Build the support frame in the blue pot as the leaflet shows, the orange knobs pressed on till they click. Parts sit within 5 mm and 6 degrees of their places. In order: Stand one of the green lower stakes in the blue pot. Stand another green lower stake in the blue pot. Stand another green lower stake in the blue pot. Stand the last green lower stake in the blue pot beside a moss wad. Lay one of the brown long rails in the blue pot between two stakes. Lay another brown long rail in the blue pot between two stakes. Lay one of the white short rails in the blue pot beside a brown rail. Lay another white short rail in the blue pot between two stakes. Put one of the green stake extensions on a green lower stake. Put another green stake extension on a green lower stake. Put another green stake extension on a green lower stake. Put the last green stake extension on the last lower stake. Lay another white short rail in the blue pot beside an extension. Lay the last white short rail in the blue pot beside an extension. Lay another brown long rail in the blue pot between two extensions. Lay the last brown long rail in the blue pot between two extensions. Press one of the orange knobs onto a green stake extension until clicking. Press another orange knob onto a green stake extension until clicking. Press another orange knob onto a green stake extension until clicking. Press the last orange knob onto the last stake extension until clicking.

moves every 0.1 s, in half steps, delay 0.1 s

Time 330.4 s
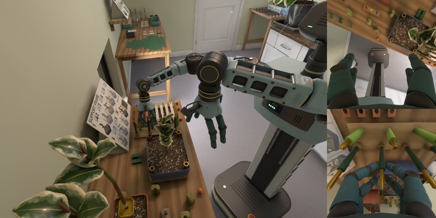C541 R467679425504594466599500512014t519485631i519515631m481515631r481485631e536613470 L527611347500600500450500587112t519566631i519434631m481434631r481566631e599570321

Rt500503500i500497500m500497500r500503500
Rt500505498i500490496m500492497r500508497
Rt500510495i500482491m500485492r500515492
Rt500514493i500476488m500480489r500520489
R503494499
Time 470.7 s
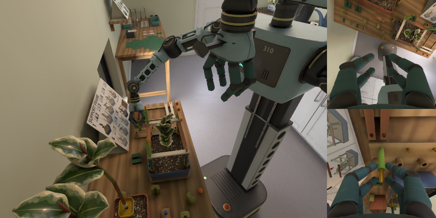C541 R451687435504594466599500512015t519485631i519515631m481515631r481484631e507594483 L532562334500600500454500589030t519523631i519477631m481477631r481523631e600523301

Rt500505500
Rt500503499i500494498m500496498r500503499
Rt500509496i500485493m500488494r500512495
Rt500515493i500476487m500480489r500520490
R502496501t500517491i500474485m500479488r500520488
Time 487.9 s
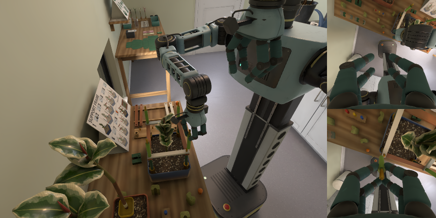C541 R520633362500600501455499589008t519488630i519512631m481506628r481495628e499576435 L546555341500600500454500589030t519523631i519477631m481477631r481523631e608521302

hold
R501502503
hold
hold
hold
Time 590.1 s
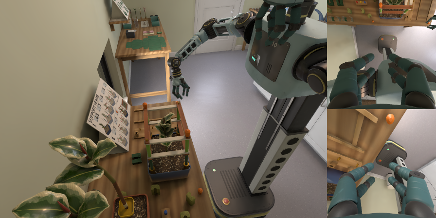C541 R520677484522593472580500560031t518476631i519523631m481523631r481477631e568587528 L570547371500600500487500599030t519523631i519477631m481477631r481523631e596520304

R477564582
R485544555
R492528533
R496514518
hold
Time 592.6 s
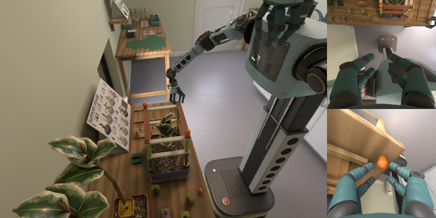C541 R515703499521594472580500560031t518476631i519523631m481523631r481477631e562601518 L570547371500600500487500599030t519523631i519477631m481477631r481523631e596520304

hold
Rt500505500i500495500m500494500r500506500
R502500500t500511500i500489500m500489500r500511500
Rt500509501i500492501m500492500r500508500
R504498501t500506498i500490497m500489496r500511496
Rt500514493i500477489m500478489r500522489
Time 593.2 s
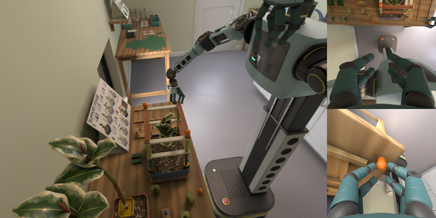C541 R515703499520594473580500560018t518483631i519518631m481516631r481484631e562602518 L570547371500600500487500599030t519523631i519477631m481477631r481523631e596520304

Rt500522487i500465478m500468479r500532479
Rt500523487i500465478m500472481
Rt500524488i500464478m500475483r500525483
Rr500525484
hold
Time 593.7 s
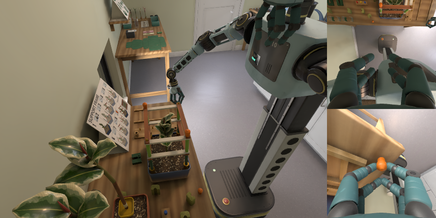C541 R515703499520594473580500560015t518485629i519516630m481505627r481495627e562601518 L570547371500600500487500599030t519523631i519477631m481477631r481523631e596520304

hold
R502496500
R502480498
R502460496
R505438480500496500500
R511424459500490500500
R517408434500486500500
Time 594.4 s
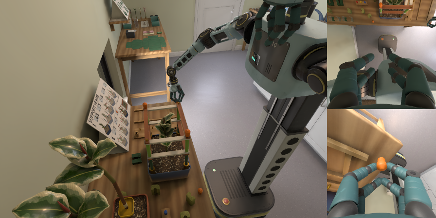C541 R515697498520594473580500560015t518485629i519516630m481505627r481495627e563598521 L570547371500600500487500599030t519523631i519477631m481477631r481523631e596520304

R521396416500482500500
R523388404498480498500
R521386398498478498500e494462511
R518386393498478498500
R516386391498478498500
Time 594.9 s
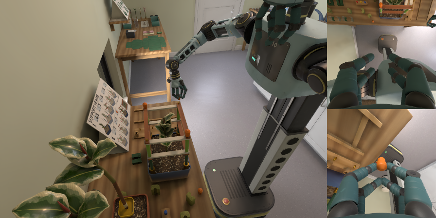C541 R519676481523594476571500570015t518485629i519516630m481505627r481495627e566589526 L570547371500600500487500599030t519523631i519477631m481477631r481523631e596520304

R508388388498478498500
R501392385500478498500
R491396382500478498500
R485400379500478500500
R484404377498480500500t501523489i500464477
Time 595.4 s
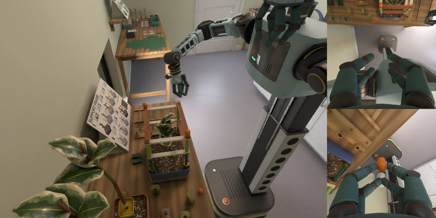C541 R519655459527594480560499580015t518485629i519516630m481505627r481495627e559587523 L570547371500600500487500599030t519523631i519477631m481477631r481523631e596520304

R484406377498480500500
R488406375498480500500
R492406376500480500500
R494406376500482500500
R497410381500484500500e434474401
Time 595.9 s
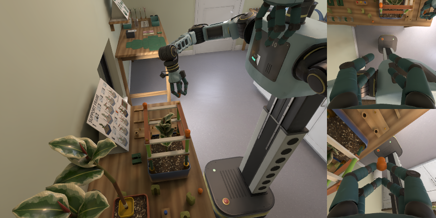C541 R516636434530594484548500588015t519485629i519516630m481505627r481495627e544588508 L570547370500600500487500599030t519523631i519477631m481477631r481523631e596520304

R499420397498486500500
R503436418498488500500
R503456444
R503472464500496500500
R502484482
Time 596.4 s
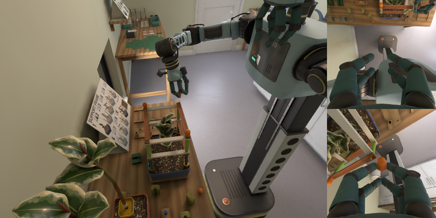C541 R515622416532594487540500592015t519485629i519516630m481505627r481495627e533583491 L570547370500600500487500599030t519523631i519477631m481477631r481523631e596520304

hold
R502496498
hold
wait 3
R501500504
Ri501463476
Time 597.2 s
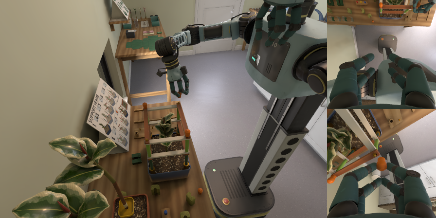C541 R515621414532594487540500592015t519485629i519516630m481505627r481495627e532582488 L570547370500600500487500599030t519523631i519477631m481477631r481523631e596520304

hold
hold
hold
R498506486500500498500
R494512471501500494500
R494518469
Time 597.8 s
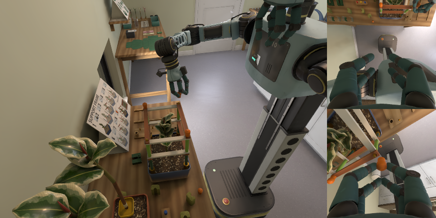C541 R515622414532594487540499592015t519485629i519516630m481505627r481495627e532582488 L570547370500600500487500599030t519523631i519477631m481477631r481523631e596520304

R497518477t499522490i501463476
R500512488
R501506496500500500500
hold
hold
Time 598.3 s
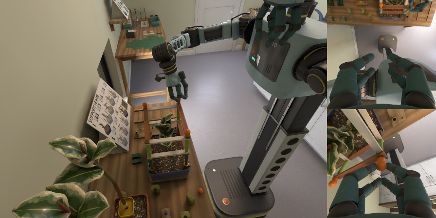C541 R514624410534593487540498592015t518485630i519515630m481505627r481495627e531583483 L570547370500600500487500599030t519523631i519477631m481477631r481523631e596520304

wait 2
R502500500
R504504501
R504506502
R504510502
R502510502
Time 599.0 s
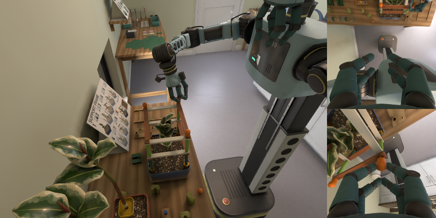C541 R514625410534593487540498592015t518485630i519515630m481505627r481495627e531584483 L570547370500600500487500599030t519523631i519477631m481477631r481523631e596520304

R502512500
R502512500
R502510500
R502508502
hold
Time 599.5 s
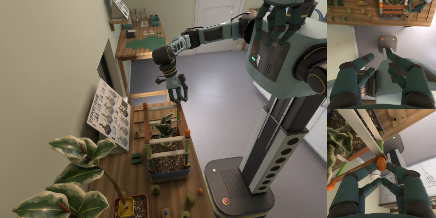C541 R514628410534593487540498592015t518485630i519515630m481505627r481495627e532585483 L570547370500600500487500599030t519523631i519477631m481477631r481523631e596520304

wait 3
R502504500
R502508500
R504514501
R504518502
R502522502
